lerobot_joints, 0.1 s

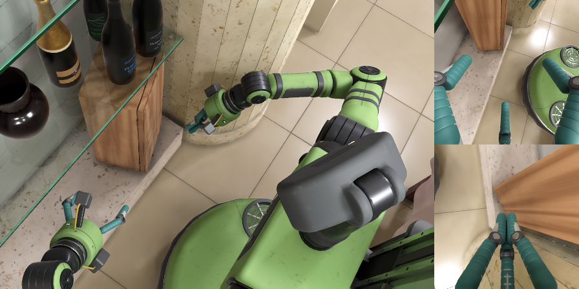R joints -9 63 -12 132 58 -54 98, 401 -212 275, 45 43 -78, 69 39 61, 3. L joints 36 64 -32 125 -80 65 4, 415 131 425, 17 -73 -67, -72 -55 42, 102. Torso joints 275. Camera 178 290 1386, 11 -41 -91, -84 -53 13
{"right_j1.pos": -9.1, "right_j2.pos": 62.9, "right_j3.pos": -12.1, "right_j4.pos": 131.8, "right_j5.pos": 57.8, "right_j6.pos": -54.3, "right_j7.pos": 98.2, "right_grip.pos": 3, "left_j1.pos": 36.5, "left_j2.pos": 63.9, "left_j3.pos": -31.9, "left_j4.pos": 125.4, "left_j5.pos": -80.2, "left_j6.pos": 65.0, "left_j7.pos": 4.0, "left_grip.pos": 100, "t1.pos": 275.4}

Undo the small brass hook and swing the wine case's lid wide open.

{"right_j1.pos": -16.9, "right_j2.pos": 58.1, "right_j3.pos": -8.2, "right_j4.pos": 129.8, "right_j5.pos": 53.3, "right_j6.pos": -45.6, "right_j7.pos": 102.1, "right_grip.pos": 6, "left_j1.pos": 36.5, "left_j2.pos": 63.8, "left_j3.pos": -31.9, "left_j4.pos": 125.4, "left_j5.pos": -80.2, "left_j6.pos": 65.0, "left_j7.pos": 4.0, "left_grip.pos": 100, "t1.pos": 275.4}
